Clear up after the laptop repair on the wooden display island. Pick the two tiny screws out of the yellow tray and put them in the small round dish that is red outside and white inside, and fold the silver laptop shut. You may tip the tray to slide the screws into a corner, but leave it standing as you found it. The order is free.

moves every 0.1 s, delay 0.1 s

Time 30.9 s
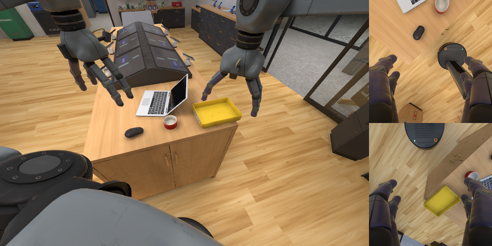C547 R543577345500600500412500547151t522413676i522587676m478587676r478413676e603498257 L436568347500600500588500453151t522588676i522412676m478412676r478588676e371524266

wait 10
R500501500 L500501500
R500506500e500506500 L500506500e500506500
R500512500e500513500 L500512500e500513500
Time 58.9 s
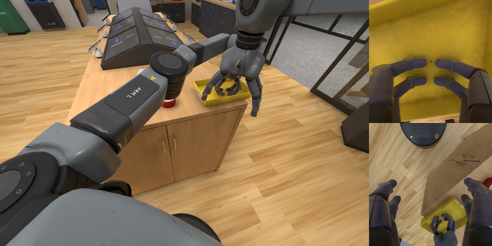C547 R543576345500600500412500547151t522413676i522587676m478587676r478413676e603498258 L564623419500600500600500503015t522518656i522483656m478483655r478517655e490553342

Lt500495500i500505500
Lm500504500r500496500
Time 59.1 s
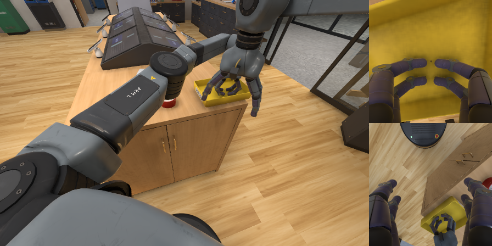C547 R543577345500600500412500547151t522413676i522587676m478587676r478413676e603498258 L564623419500600500600500503012t522516656i522485656m478484655r478516655e490552342

Lt500496500i500505500m500504500r500496500
Li500505500m500504500r500496500
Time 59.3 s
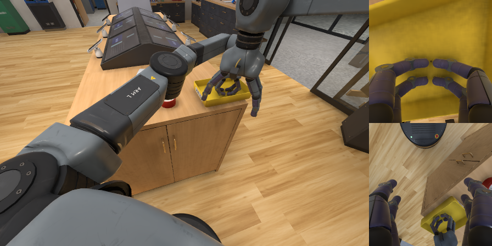C547 R543577345500600500412500547151t522413676i522587676m478587676r478413676e603498258 L564623419500600500600500503006t522513656i522488656m478487655r478513655e490552342

Lt500497501m500504501r500496501
Lt500497501i500504501m500504501r500496501
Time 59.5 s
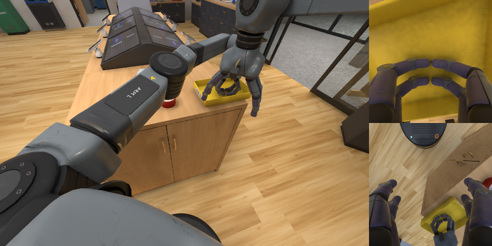C547 R543577345500600500412500547151t522413676i522587676m478587676r478413676e603498258 L564623419500600500600500503001t522511655i522491655m478489655r478511655e490552342

Lt500496501m500504501r500496501
Lt500499500i500501500m500501500r500499500
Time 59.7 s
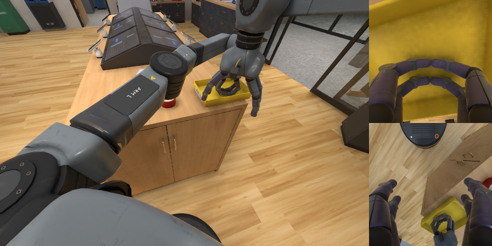C547 R543576345500600500412500547151t522413676i522587676m478587676r478413676e603498258 L564623419500600500600500503000t522509656i522492656m478491656r478509656e490552342

Lt500499498i500503498m500503498r500498498
L499503500t500498497i500505496m500504497r500496497
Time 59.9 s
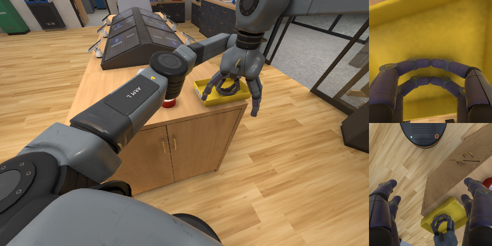C547 R543576345500600500412500547151t522413676i522587676m478587676r478413676e603498258 L564622419500600500600500503000t522509657i522492657m478492656r478509656e490552342

hold
Li500505498m500504498r500495498
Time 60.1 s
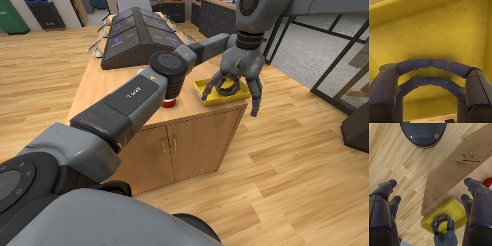C547 R543577345500600500412500547151t522413676i522587676m478587676r478413676e603498258 L564623419500600500600500503000t522510656i522492656m478492655r478508655e490552343

hold
L500501500
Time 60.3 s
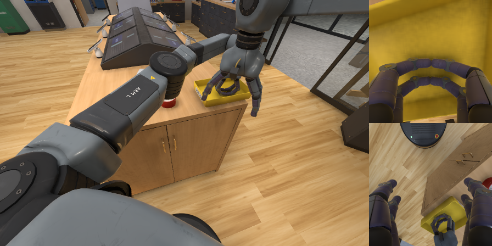C547 R543576345500600500412500547151t522413676i522587676m478587676r478413676e603498258 L564623419500600500600500503000t522510656i522492656m478492655r478508655e490552343

L500498500
L500495500
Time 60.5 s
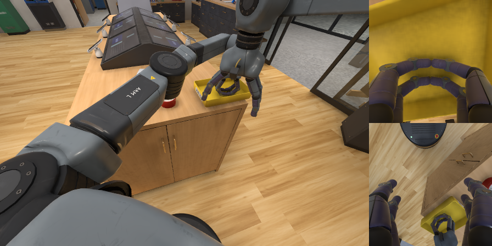C547 R543576345500600500412500547151t522413676i522587676m478587676r478413676e603498258 L564623419500600500600500503000t522510656i522493656m478492655r478507655e490552343

L500492500
L500490499
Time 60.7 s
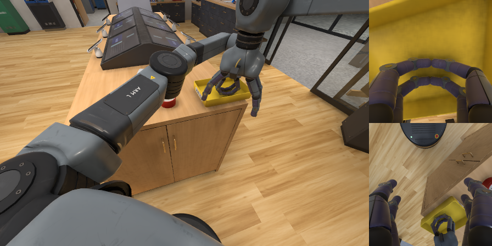C547 R543577345500600500412500547151t522413676i522587676m478587676r478413676e603498257 L564622419500600500600500503000t522510656i522493656m478492655r478507655e490552342

L500489499
L500490500
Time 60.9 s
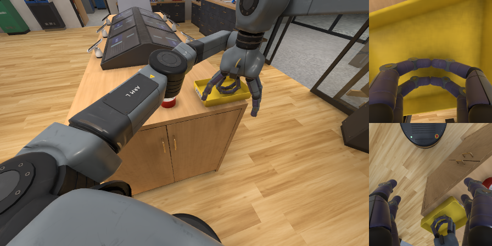C547 R543576345500600500412500547151t522413676i522587676m478587676r478413676e603498257 L564619419500600500600500503000t522510656i522493656m478492655r478507655e490551342

L500490500
L500490500
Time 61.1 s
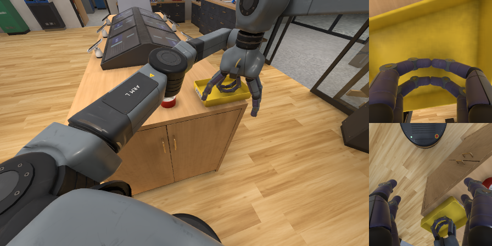C547 R543576345500600500412500547151t522413676i522587676m478587676r478413676e603498257 L564617419500600500600500503000t522510656i522493656m478492655r478507655e490550342

hold
hold
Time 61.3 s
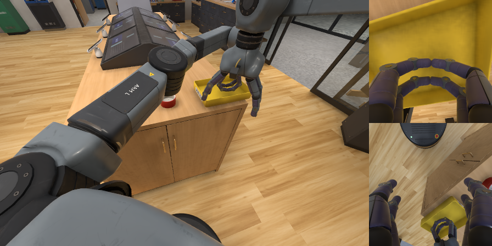C547 R543577345500600500412500547151t522413676i522587676m478587676r478413676e603498257 L564615419500600500600500503000t522510656i522493656m478492655r478507655e490549342

hold
L500499500
hold
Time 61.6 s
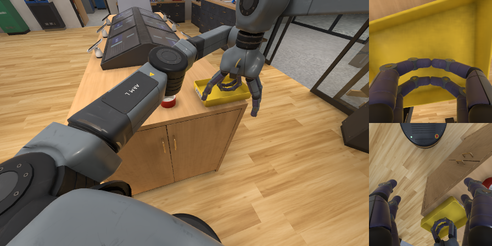C547 R543577345500600500412500547151t522413676i522587676m478587676r478413676e603498257 L564615419500600500600500503000t522510656i522493656m478492655r478507655e490549342

hold
hold
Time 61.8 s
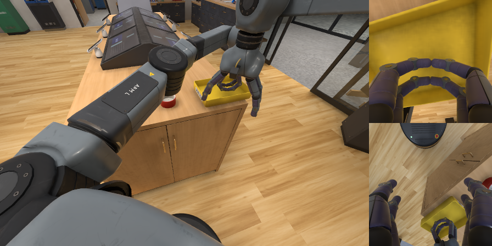C547 R543577345500600500412500547151t522413676i522587676m478587676r478413676e603498257 L564615419500600500600500503000t522510656i522493656m478492655r478507655e490549342

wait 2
L497485498
L492472497
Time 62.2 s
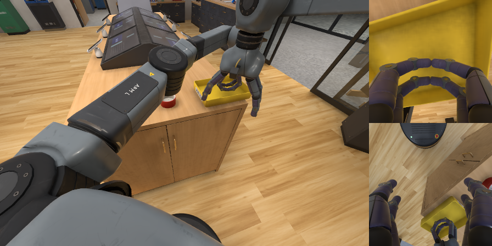C547 R543577345500600500412500547151t522413676i522587676m478587676r478413676e603498257 L564615419500600500600500503000t522510656i522493656m478492655r478507655e490549342

L481472494
L472479490
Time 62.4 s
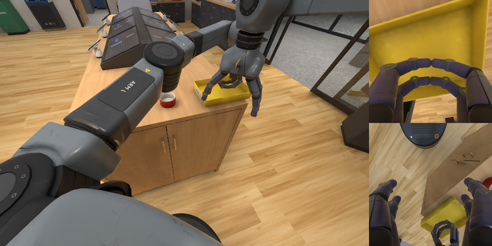C547 R543577345500600500412500547151t522413676i522587676m478587676r478413676e602498257 L562609418500600501600500503000t522510656i522493656m478492655r478507655e486545343

L463485489
L455493486e438483507
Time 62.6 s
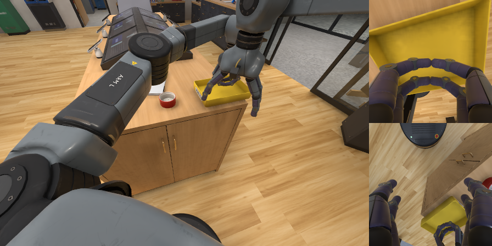C547 R543576345500600500412500547151t522413676i522587676m478587676r478413676e602498258 L556604416500600501600500503000t522510656i522493656m478492655r478507655e476541346

L449498483e436488504
L448499482499500500500
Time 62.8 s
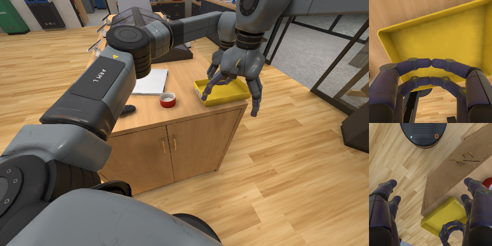C547 R543577345500600500412500547151t522413676i522587676m478587676r478413676e603498257 L547602413500600501600500503000t522510656i522493656m478492655r478507655e463537348

L448500482
L447501483
